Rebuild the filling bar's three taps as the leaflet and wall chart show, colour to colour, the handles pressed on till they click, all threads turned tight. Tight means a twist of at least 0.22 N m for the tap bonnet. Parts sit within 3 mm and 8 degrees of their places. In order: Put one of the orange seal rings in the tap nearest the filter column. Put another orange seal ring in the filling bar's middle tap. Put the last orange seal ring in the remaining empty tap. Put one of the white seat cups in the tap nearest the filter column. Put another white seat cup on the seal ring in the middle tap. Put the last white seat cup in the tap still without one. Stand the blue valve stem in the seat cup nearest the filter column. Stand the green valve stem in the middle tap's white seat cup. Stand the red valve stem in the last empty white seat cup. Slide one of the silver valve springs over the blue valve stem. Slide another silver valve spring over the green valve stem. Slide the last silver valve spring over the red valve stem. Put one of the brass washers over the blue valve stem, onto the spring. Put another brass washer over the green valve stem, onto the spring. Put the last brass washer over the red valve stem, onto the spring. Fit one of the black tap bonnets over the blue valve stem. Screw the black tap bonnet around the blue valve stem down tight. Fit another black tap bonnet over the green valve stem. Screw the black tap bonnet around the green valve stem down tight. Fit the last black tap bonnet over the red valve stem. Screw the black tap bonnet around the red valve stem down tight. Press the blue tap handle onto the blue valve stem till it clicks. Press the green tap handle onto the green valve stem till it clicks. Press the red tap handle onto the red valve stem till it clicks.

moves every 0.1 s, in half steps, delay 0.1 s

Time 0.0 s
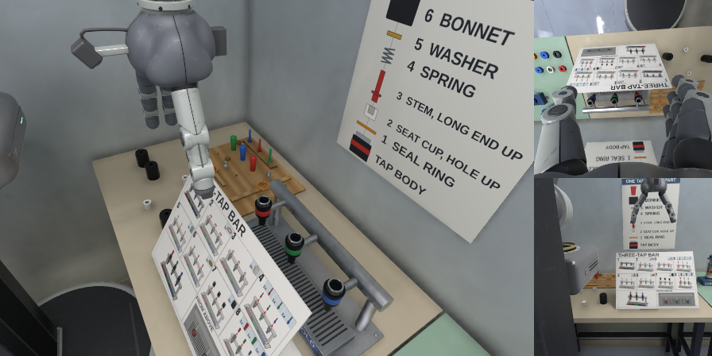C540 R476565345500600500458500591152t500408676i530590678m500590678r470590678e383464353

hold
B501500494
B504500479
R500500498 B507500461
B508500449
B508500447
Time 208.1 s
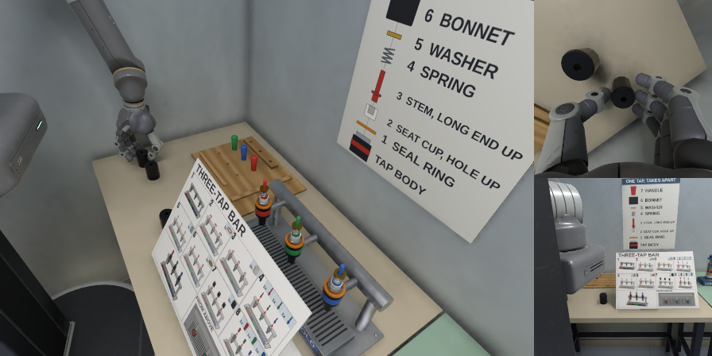C540 R406663469493600502404492525041t500467676i530530678m500531678r470530678e382502446

Rt500515496i500492498m500491498r500492498
Rm500491498
Ri500495499m500488497r500495499
Rm500486497
hold
R500496500t500509498
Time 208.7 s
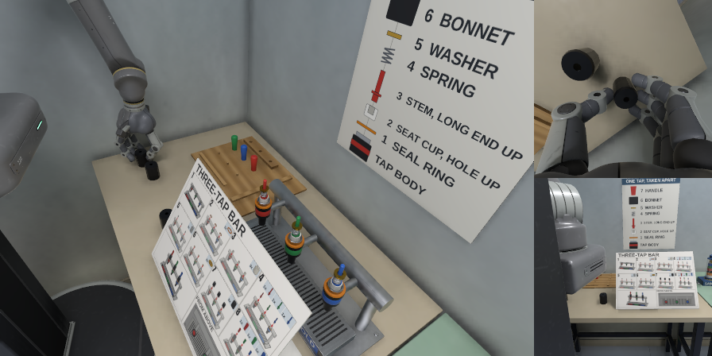C540 R406663469493600502404492525037t500473675i530522676m500533679r470522676e382502446

R500482498500498500500t500508498
R504462496500494500500m500486497r500500501
R515440489500488498500t500507499i500501501m500488498r500501501
R533424482500480498500t500506499m500489498
R550422468502472498500m500490498
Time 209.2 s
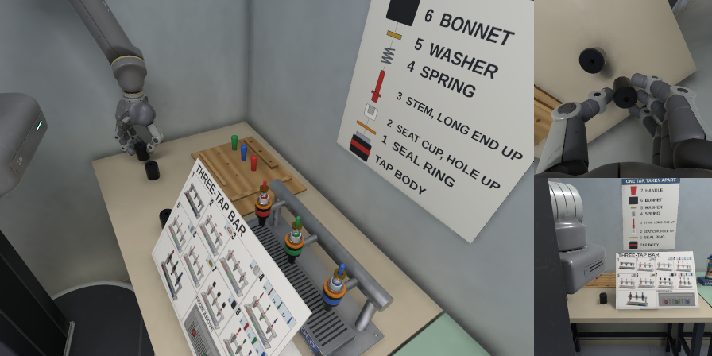C540 R409653467493600502402493518037t500472676i530522677m500532679r470522677e379496442

R563426460502468498500t500505498i500501500r500502500e522450444
R571434453500464498500t500503499i500502500m500491498
R575440451500462498500r500502500
R575446447500460498500t500503499
R576448445500456498500t500504498m500490497
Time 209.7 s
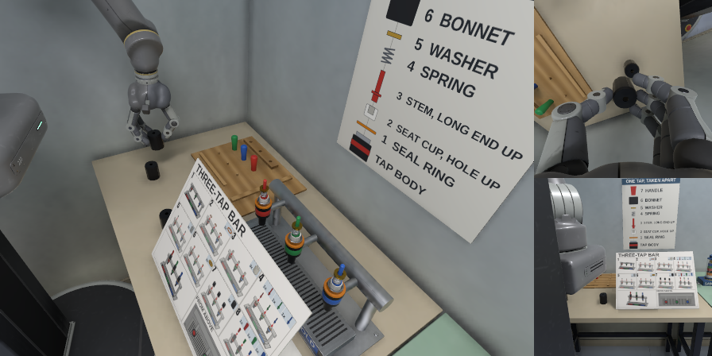C540 R427634455495600502401495485037t500471676i530524677m500532679r470524677e384483427

R578452442500454498500t500506498i500499500m500489497
R580454442500454496500t500507498r500499500
R578458440500452496500t500509498i500498500r500498500
R576460439500450498500t500510498m500489498
R578460437500448498500
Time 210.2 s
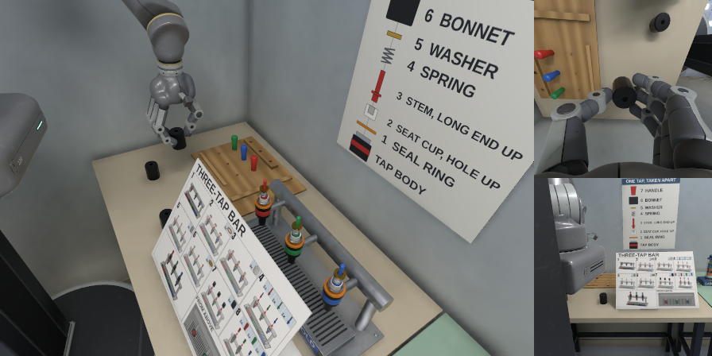C540 R449621438496600501418498442037t500471676i530523677m500531679r470523677e392476414

R578462435500446496500t500508498
R576464435500446496500t500506498m500490497
R574466433500446496500t500504499i500501500r500501500e524496474
R575466431500444498500t500503499r500502500e524498476
R573468431500444498500i500502500m500491498e530500470
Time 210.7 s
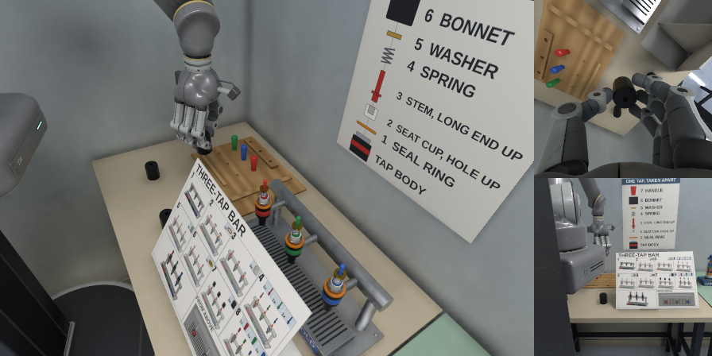C540 R470611420499600500459500409037t500471676i530523677m500532679r470523677e400474404

R573470427498444496500e532502466
R571470427498444496500t500506498i500500501m500490498e528504474
R571472425498444496500t500507498i500499500r500499500e529508482
R571474425498444498500t500508498m500489498e533510478
R569476423498444498500t500507498
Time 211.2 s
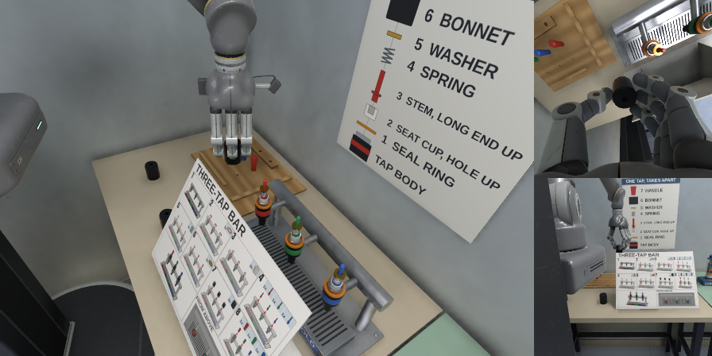C540 R490602399501600499513499401037t500471676i530524677m500531679r470524677e409475396

R569476421498446496500
R567478419498448496500m500490497
R567480419498448498500t500506498e540518471
R566482415498450498500e541522477
R564484415498452498500t500505499e542522471
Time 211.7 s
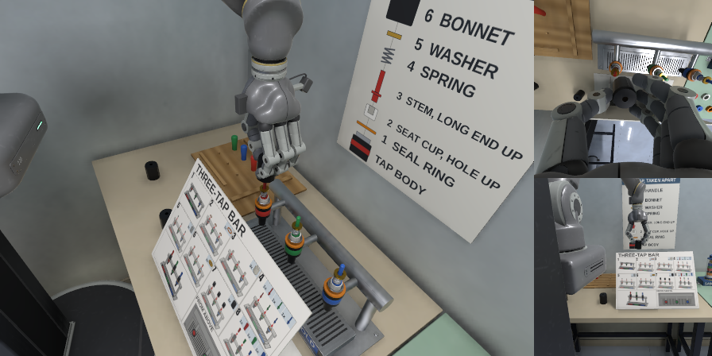C540 R510596377504600498560497420037t500471676i530523677m500531679r470523677e420479387

R562484414498454496500t500506499
R562486414498456496500
R560492412496458498500
R560496412496460498500
R558500412498464498500
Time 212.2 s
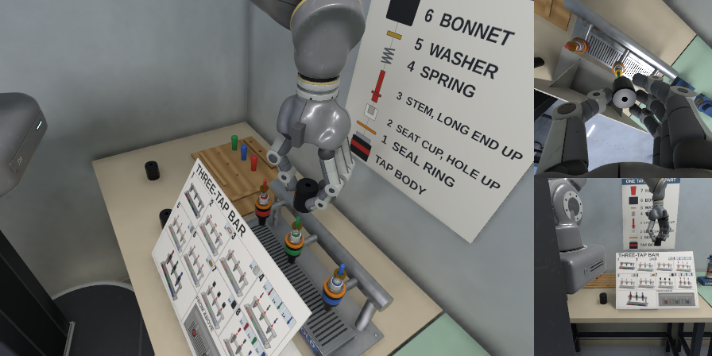C540 R527593353506600498588494453037t500471676i530523677m500531678r470523677e432486376

R556506410498468496500m500491498
R551520418498472496500t500506498r500501500
R540530433498476498500i500501500
R525534458498484498500
R511528481498492498500
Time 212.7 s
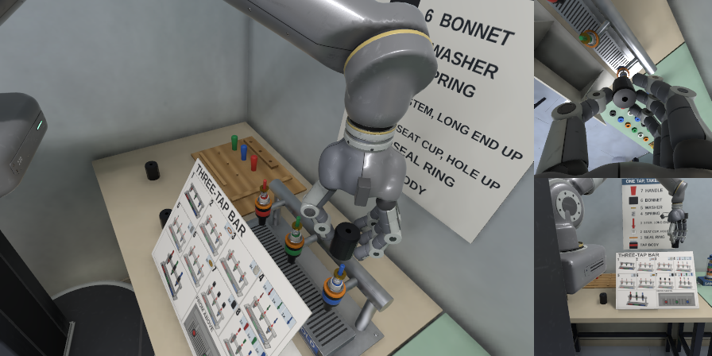C540 R540598331507600498598493480037t500471676i530524677m500531678r470524677e445500362

R502516496
Rt500507498i500499500m500490498r500499500
R500500502500500498500
R500498500
hold
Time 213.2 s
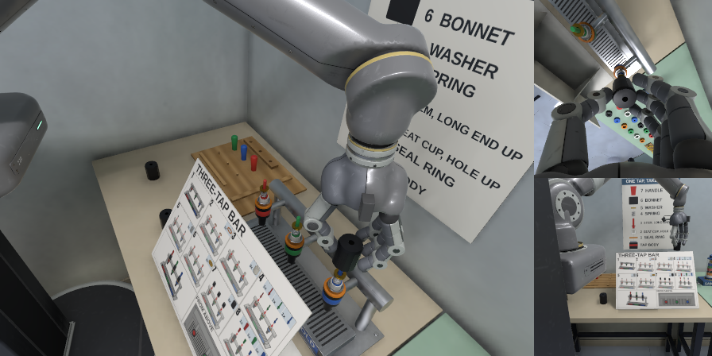C540 R541601330508600498598492482037t500471676i530523677m500531679r470523677e446502361

hold
hold
R500514500
R500528500502500498500t500506498
R500534498
R500532498t500505499
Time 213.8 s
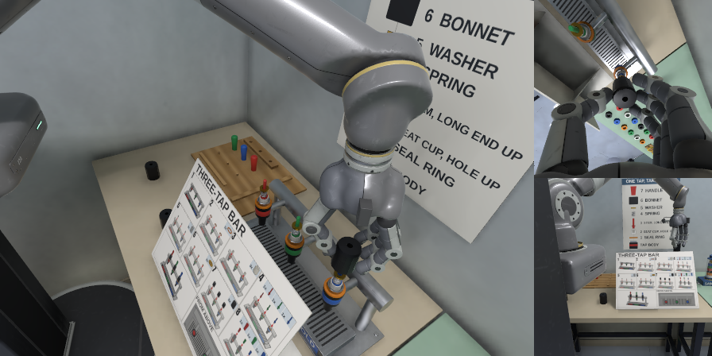C540 R541604330508600498598491482037t500471676i530523677m500531679r470523677e447503361

R500532500
R500534502t500506499
R500534502
R498532500e505510490
R500532500e503510486
